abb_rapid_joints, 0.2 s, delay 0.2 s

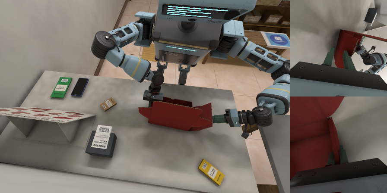R joints 142 25 -125 126 -128 67 -67, 496 -102 25, 56 1 -83, 1 -100 -1, 9. L joints 117 68 -93 102 -43 57 -164, 502 235 86, 2 -80 -60, 1 -60 80, 30. Torso joints 318. Base. Camera 859 -67 770, -52 -10 -85, -22 98 1
T_ROB_R: MoveAbsJ [141.8,24.9,-124.6,126.2,-128.2,67.3,-66.6], vmax, fine, tool0;
T_ROB_R: g_MoveTo 9.1;
T_ROB_L: MoveAbsJ [117.3,67.6,-93.4,101.7,-42.9,56.9,-164.1], vmax, fine, tool0;
T_ROB_L: g_MoveTo 29.6;
Set_torso [317.6];
Set_base [0.0,0.0,0.0];

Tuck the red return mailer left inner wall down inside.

T_ROB_R: MoveAbsJ [140.0,24.3,-126.1,126.3,-132.8,68.4,-64.0], vmax, fine, tool0;
T_ROB_R: g_MoveTo 0.0;
T_ROB_L: MoveAbsJ [115.6,63.6,-91.4,103.2,-41.6,52.0,-161.8], vmax, fine, tool0;
T_ROB_L: g_MoveTo 72.0;
